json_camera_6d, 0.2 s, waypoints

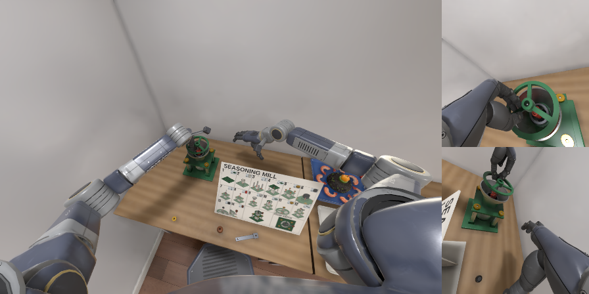R 133 16 741, 1 62 78, -71 -54 44, 96, tips 15 -36 106, 21 129 107, 4 131 108, -13 131 105, -31 125 83. L -148 -11 753, 7 58 81, 27 77 -58, 5, tips 15 -36 124, 24 -56 125, 7 -56 125, -10 -43 56, -22 -42 51. Base. Camera 816, 0 -62 -79
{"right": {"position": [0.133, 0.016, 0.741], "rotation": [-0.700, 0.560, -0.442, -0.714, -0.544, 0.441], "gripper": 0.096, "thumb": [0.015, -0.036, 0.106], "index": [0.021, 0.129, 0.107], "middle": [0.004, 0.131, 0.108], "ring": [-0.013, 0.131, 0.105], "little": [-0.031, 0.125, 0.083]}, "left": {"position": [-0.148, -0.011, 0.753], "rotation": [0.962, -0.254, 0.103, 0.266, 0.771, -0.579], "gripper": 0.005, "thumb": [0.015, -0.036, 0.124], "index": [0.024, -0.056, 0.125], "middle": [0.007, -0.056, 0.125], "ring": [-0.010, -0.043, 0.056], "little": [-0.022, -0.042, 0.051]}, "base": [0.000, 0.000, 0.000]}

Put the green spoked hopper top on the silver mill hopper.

{"right": {"position": [0.133, 0.016, 0.741], "rotation": [-0.700, 0.561, -0.441, -0.714, -0.543, 0.442], "gripper": 0.096, "thumb": [0.015, -0.037, 0.107], "index": [0.021, 0.129, 0.108], "middle": [0.004, 0.131, 0.108], "ring": [-0.013, 0.131, 0.105], "little": [-0.031, 0.125, 0.083]}, "left": {"position": [-0.148, -0.001, 0.768], "rotation": [0.962, -0.254, 0.103, 0.266, 0.771, -0.578], "gripper": 0.000, "thumb": [0.018, -0.057, 0.116], "index": [0.022, -0.046, 0.122], "middle": [0.006, -0.046, 0.120], "ring": [-0.010, -0.044, 0.055], "little": [-0.022, -0.042, 0.051]}, "base": [0.000, 0.000, 0.000]}
